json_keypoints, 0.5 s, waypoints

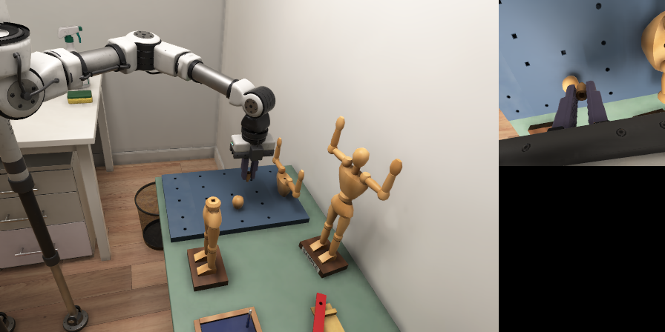R 760 71 882, 0 -1 -100, 99 16 -1, 14. Base. Camera 600 -674 1457, 17 80 -58, 99 -13 11
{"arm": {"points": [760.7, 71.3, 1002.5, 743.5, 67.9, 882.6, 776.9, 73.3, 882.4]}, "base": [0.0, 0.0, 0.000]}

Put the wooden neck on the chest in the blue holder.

{"arm": {"points": [871.3, 109.1, 997.9, 861.8, 107.3, 877.8, 881.5, 110.5, 877.9]}}
